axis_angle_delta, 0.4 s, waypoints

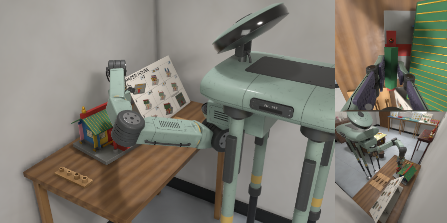R 667 50 159, 0 0 -100, 100 -9 0, 23. Base. Camera -272 1043 893, 51 -73 -45, -82 -57 -1

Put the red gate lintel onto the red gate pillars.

position: -0.1 0.1 -0.8; rotation: 0.36 -0.78 0.51 0.1; gripper: 2.0
base: 0.0 0.0 0.0
